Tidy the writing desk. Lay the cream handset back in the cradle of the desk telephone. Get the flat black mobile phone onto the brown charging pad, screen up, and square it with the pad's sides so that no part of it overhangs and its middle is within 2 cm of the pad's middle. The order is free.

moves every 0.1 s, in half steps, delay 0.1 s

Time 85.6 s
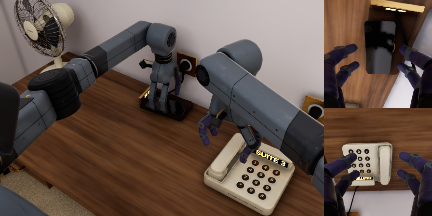C540 R539668413500600500419500559089t522446676i522554676m478555676r478446676e573606310 L496699504501600503541497591089t522554676i522446676m478446676r478557676e428626420

L472436450r500498500
L466436437496500501500r500496500
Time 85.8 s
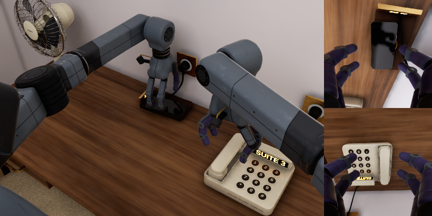C540 R538668413500600500419500559089t522446676i522554676m478555676r478446676e573606310 L494692500501600503541497591090t522554676i522446676m478446676r478559676e419625422

L463442432r500496500
L465454433494500501500
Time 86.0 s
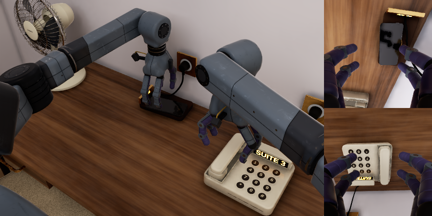C540 R538668413500600500419500559089t522446676i522554676m478555676r478446676e573606310 L490685493501600503541497591090t522554676i522446676m478446676r478558676e408624424

L471466446
L481478465
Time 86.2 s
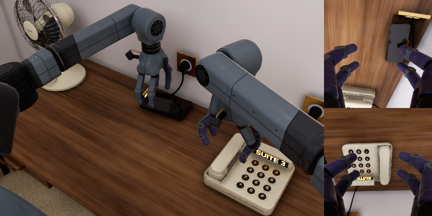C540 R538668413500600500419500559089t522446676i522554676m478555676r478446676e573606310 L486680486501600502541498591090t522554676i522446676m478446676r478556676e399623424

L488488480
L496496491
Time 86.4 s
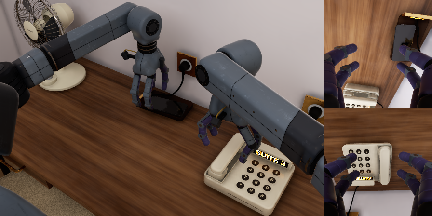C540 R538668413500600500419500559089t522446676i522554676m478555676r478446676e573606310 L484677482501600501541498591090t522554676i522446676m478446676r478555676e395623424

hold
hold
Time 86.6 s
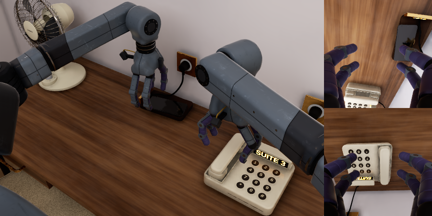C540 R538668413500600500419500559089t522446676i522554676m478555676r478446676e573606310 L483677481501600501541499591090t522554676i522446676m478446676r478555676e394623424

hold
L497506515t500508500i500492500m500492500r500507500
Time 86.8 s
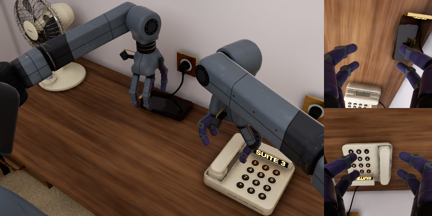C540 R538668413500600500419500559089t522446676i522554676m478555676r478446676e573606310 L484677481500600500541499591090t522554676i522446676m478446676r478555676e395623424

L496514533502502500500t500514500i500486500m500486500r500513500
L495528560506502499500
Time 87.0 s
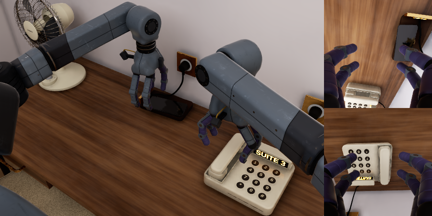C540 R538668413500600500419500559089t522446676i522554676m478555676r478446676e573606310 L483677482500600500541500591093t522556676i522444676m478444676r478556676e395623424

L496540584507502497500
L493548601509504494500i500497500
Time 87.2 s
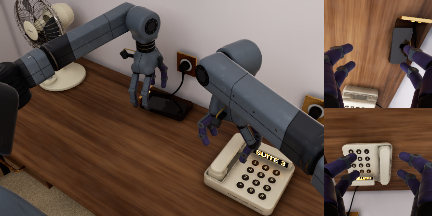C540 R538668413500600500419500559089t522446676i522554676m478555676r478446676e573606310 L483680488501600502542498591113t522566676i522434676m478434676r478566676e398623424

L492552605511504496500
L493552591511504496500
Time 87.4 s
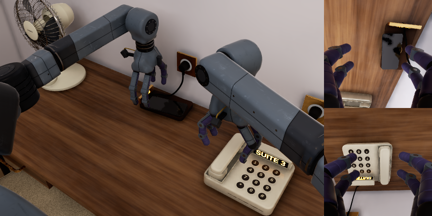C540 R538668413500600500419500559089t522446676i522554676m478555676r478446676e573606310 L482685499503600504543495590117t522568676i522432676m478432676r478568676e403624424

L495550572511502496500
L497538547
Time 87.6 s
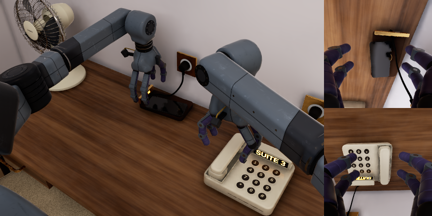C540 R538668413500600500419500559089t522446676i522554676m478555676r478446676e573606310 L481691510504600507544492589118t522568676i522431676m478432676r478568676e411624423

L499524525
L500510510504502499500
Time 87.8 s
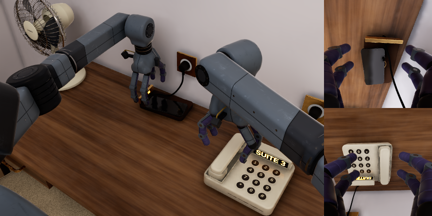C540 R538668413500600500419500559089t522446676i522554676m478555676r478446676e573606310 L481696515505600509544490589118t522568676i522431676m478432676r478568676e417625422

hold
hold
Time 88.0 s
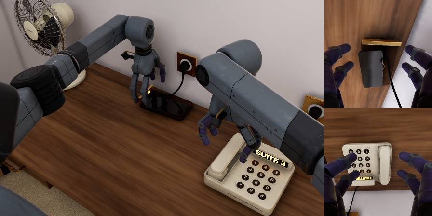C540 R538668413500600500419500559089t522446676i522554676m478555676r478446676e573606310 L481697516505599510545489589118t522568676i522431676m478432676r478568676e418625422

hold
L500506500
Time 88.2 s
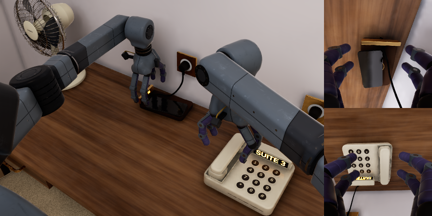C540 R538668413500600500419500559089t522446676i522554676m478555676r478446676e573606310 L481697517505599510545489589118t522568676i522431676m478432676r478568676e418625422

L500510502
L500516502
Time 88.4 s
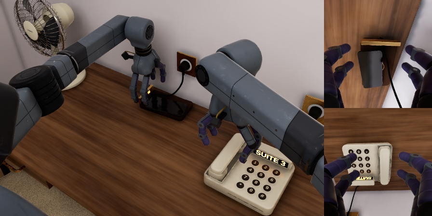C540 R538668413500600500419500559089t522446676i522554676m478555676r478446676e573606310 L481698517505599510545488589118t522568676i522431676m478432676r478568676e418626422

L500522502502498500500
L498526502
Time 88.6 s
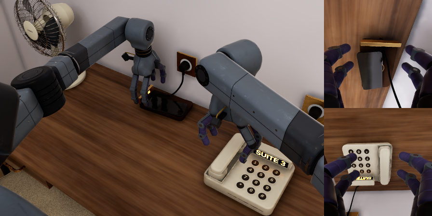C540 R538668413500600500419500559089t522446676i522554676m478555676r478446676e573606310 L481699517505599510545489589118t522568676i522431676m478432676r478568676e419626422

L498522502
L500514502
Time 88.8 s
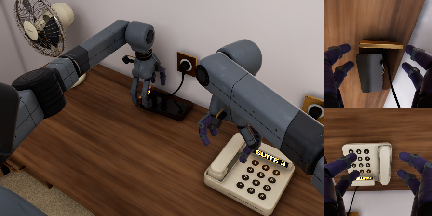C540 R538668413500600500419500559089t522446676i522554676m478555676r478446676e573606310 L481702517505599511544488589118t522568676i522431676m478432676r478568676e419627422

L500508500t500497500i500503500m500503500r500497500
L500504502500502500500t500494500i500506501m500506501r500494501
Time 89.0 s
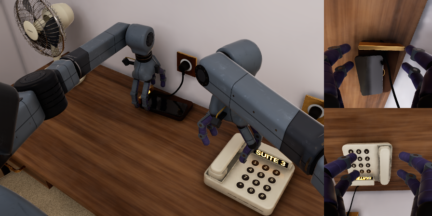C540 R538668413500600500419500559089t522446676i522554676m478555676r478446676e573606310 L481704518505599511544488589118t522568676i522431676m478432676r478568676e420628422

L501500504500504500500t500491500i500511501m500511501r500488501
L501500504t500488501i500515501m500516501r500485501
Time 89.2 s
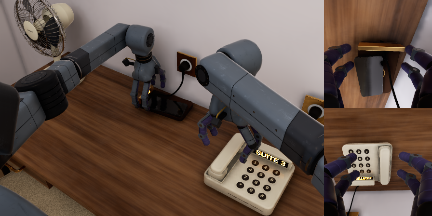C540 R538668413500600500419500559089t522446676i522554676m478555676r478446676e573606310 L481705518505599511545488589114t522567676i522434676m478434676r478566676e421628421

L501500504502502500500t500492501i500508501m500512501r500491501
L501500504502504500500t500491501i500507501m500514501r500493501
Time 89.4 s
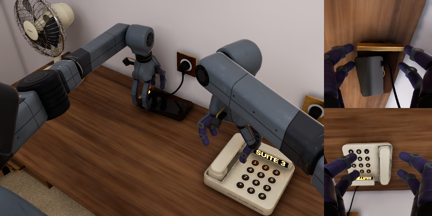C540 R538668413500600500419500559089t522446676i522554676m478555676r478446676e573606310 L481705518505599511546488588103t522564676i522442677m478436676r478557677e422628421

L499502504500504500500t500495500i500501500m500509500r500500501
L499502504t500492500i500506500m500514500r500496500
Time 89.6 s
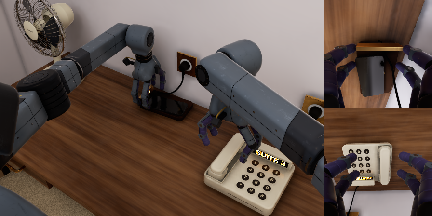C540 R538668413500600500419500559089t522446676i522554676m478555676r478446676e573606310 L481705518506599511547487587098t522562676i522445677m478437676r478553677e422628421

L501502504500502500500t500491500
Lt500483499i500513498m500521499r500488498
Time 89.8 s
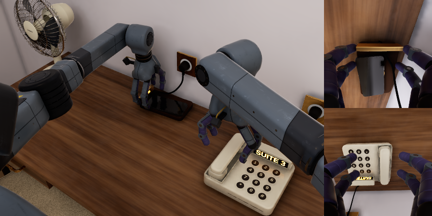C540 R538668413500600500419500559089t522446676i522554676m478555676r478446676e573606310 L481705519506599511548488587098t522562676i522446677m478438676r478552678e423627421

Li500512498m500520499r500491498
Lt499486500i500508499m500516500r500496499
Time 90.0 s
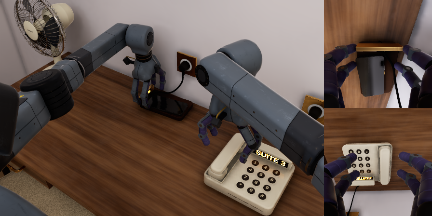C540 R538668413500600500419500559089t522446676i522554676m478555676r478446676e573606310 L481705519506599511549487587096t523562676i522446677m478439676r478548677e424627421

Lt500487500r500502500
Lt500490500i500507500m500498500r500505500
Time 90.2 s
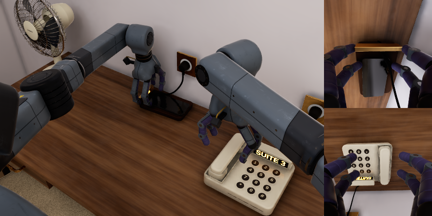C540 R538668413500600500419500559089t522446676i522554676m478555676r478446676e573606310 L481705519506599511548487587096t522559676i522444676m478454676r478542676e424627421

Lt500491500i500506500m500496500r500506500
Lt500494500i500504500m500497500r500504500
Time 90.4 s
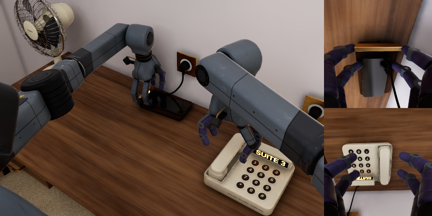C540 R538668413500600500419500559089t522446676i522554676m478555676r478446676e573606310 L481705519506599511548487587096t523559676i522444676m478454676r478545676e424627421

Lt500498500i500502500m500501500r500499500
Lt500501500i500501500m500502500r500497500
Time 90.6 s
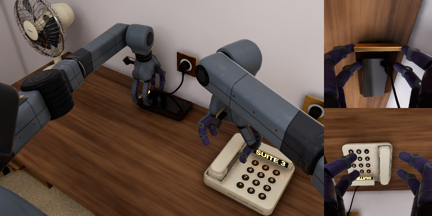C540 R538668413500600500419500559089t522446676i522554676m478555676r478446676e573606310 L481705519506599511548487587097t523559676i522443676m478451676r478548676e424627421

Lt500503500i500499500m500500501r500499500
Lt500504500i500497500m500497500r500502500
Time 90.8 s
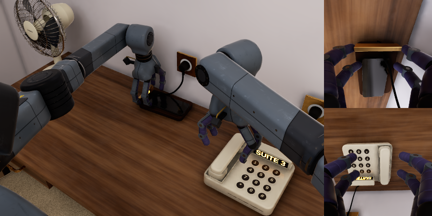C540 R538668413500600500419500559089t522446676i522554676m478555676r478446676e573606310 L481705519506599511548487587098t523560676i522442676m478452676r478547676e424627421

Lt500504500i500496500m500496500r500504500
Lt500504500i500494500m500487499r500514500
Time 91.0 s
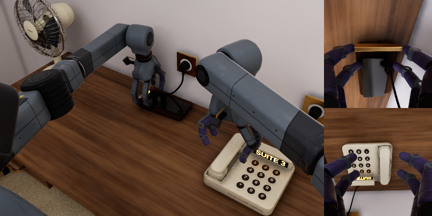C540 R538668413500600500419500559089t522446676i522554676m478555676r478446676e573606310 L481705519506599511548488587101t523562676i522441676m478451677r478547676e424627421

Lt499500500i500497500r500514500
Lt500497500i500500499m500491500
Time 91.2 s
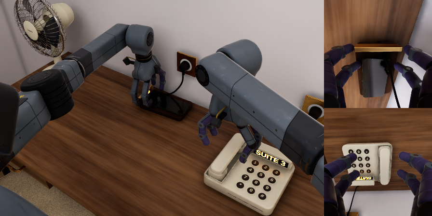C540 R538668413500600500419500559089t522446676i522554676m478555676r478446676e573606310 L481705519506599511548488587107t523564676i522439676m478447676r478551676e424627421

Lt500497500i500501500
Li500501500
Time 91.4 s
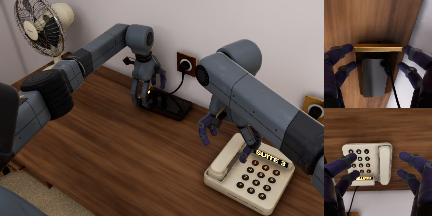C540 R538668413500600500419500559089t522446676i522554676m478555676r478446676e573606310 L481705519506599511548488587107t522564676i522437676m478440676r478560676e424627421

hold
hold
hold
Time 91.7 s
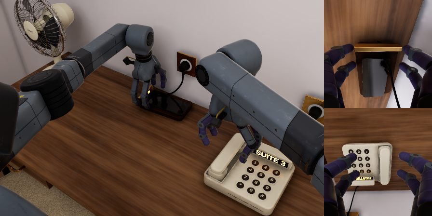C540 R538668413500600500419500559089t522446676i522554676m478555676r478446676e573606310 L481705519506599511548487587105t522562676i522438676m478438676r478562676e424627421

L500492500
L500482498
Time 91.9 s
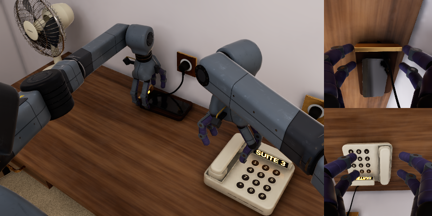C540 R538668413500600500419500559089t522446676i522554676m478555676r478446676e573606310 L481705519506599511548487587105t522562676i522438676m478438676r478562676e424627421

L500470488498500500500
L503462475496502501500
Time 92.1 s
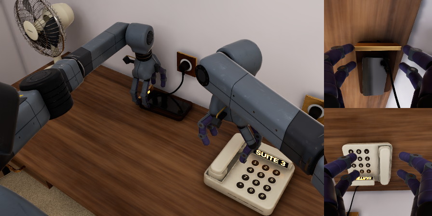C540 R538668413500600500419500559089t522446676i522554676m478555676r478446676e573606310 L481703519506599511548487587105t522562676i522438676m478438676r478562676e423627421

L513464453494500503500
L528470434493500503500
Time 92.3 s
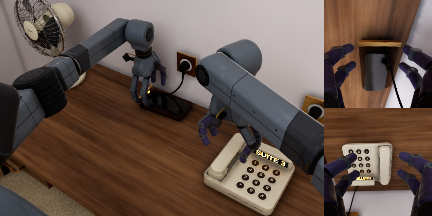C540 R538668413500600500419500559089t522446676i522554676m478555676r478446676e573606310 L481699517506599510549489587105t522562676i522438676m478438676r478562676e419626422

L545482424491500504500
L559492426491500504500
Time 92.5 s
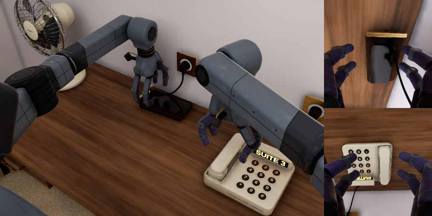C540 R538668413500600500419500559089t522446676i522554676m478555676r478446676e573606310 L484696509504600508549491587105t522562676i522438676m478438676r478562676e413626423

L570500428493502503500
L574506431494500503500
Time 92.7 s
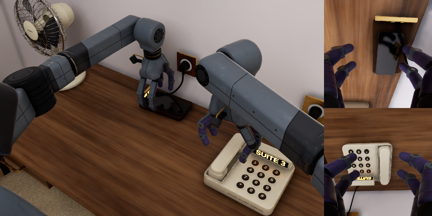C540 R538668413500600500419500559089t522446676i522554676m478555676r478446676e573606310 L490695501503600505549494587105t522562676i522438676m478438676r478562676e413627423

L575512437494500503500
L575516443494500503500
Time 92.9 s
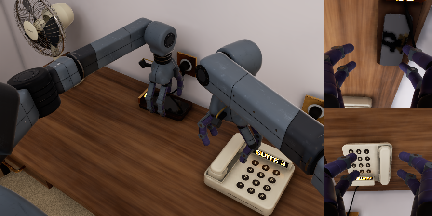C540 R538668413500600500419500559089t522446676i522554676m478555676r478446676e573606310 L498695493502600503549496587105t522562676i522438676m478438676r478562676e416627422

L568522452
L556526463498500500500
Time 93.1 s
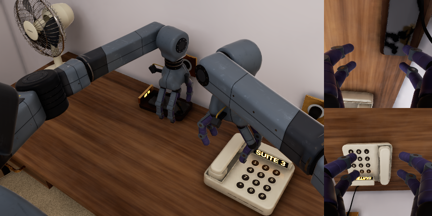C540 R538668413500600500419500559089t522446676i522554676m478555676r478446676e573606310 L506697487500600501549499587105t522562676i522438676m478438676r478562676e422628421

L537522479
L519514490
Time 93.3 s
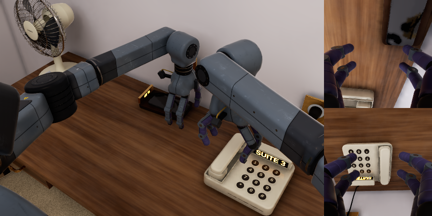C540 R538668413500600500419500559089t522446676i522554676m478555676r478446676e573606310 L513700483500600500549500587105t522562676i522438676m478438676r478562676e427629419

L507508497
hold
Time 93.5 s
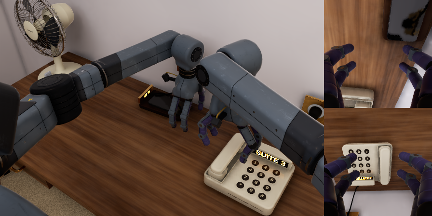C540 R538668413500600500419500559089t522446676i522554676m478555676r478446676e573606310 L515702481500600500549500587105t522562676i522438676m478438676r478562676e430629419

hold
hold
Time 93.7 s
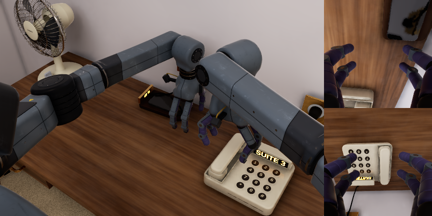C540 R538668413500600500419500559089t522446676i522554676m478555676r478446676e573606310 L516702481500600500549500587105t522562676i522438676m478438676r478562676e430629418

L498504500
L498510500
L498516500
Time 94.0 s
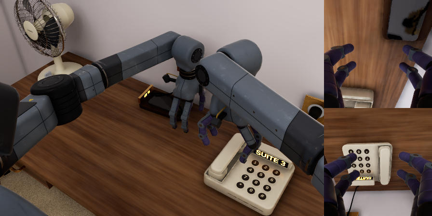C540 R538668413500600500419500559089t522446676i522554676m478555676r478446676e573606310 L516703481500600500549500587105t522562676i522438676m478438676r478562676e430630418

L496518503
L495514505
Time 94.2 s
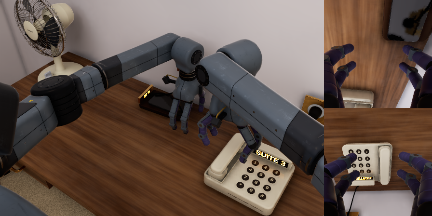C540 R538668413500600500419500559089t522446676i522554676m478555676r478446676e573606310 L515704481500600500549500587105t522562676i522438676m478438676r478562676e430630418

L493508505
L493502505
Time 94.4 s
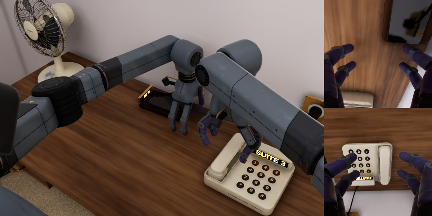C540 R538668413500600500419500559089t522446676i522554676m478555676r478446676e573606310 L515706482500600500549500587105t522562676i522438676m478438676r478562676e430631418

L493500507
L493500507
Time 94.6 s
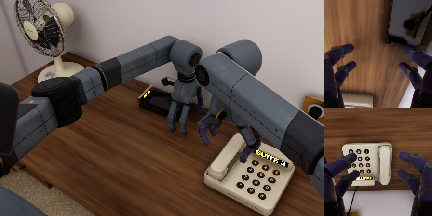C540 R538668413500600500419500559089t522446676i522554676m478555676r478446676e573606310 L514706482500600500549500587105t522562676i522438676m478438676r478562676e430631418

hold
L498500502
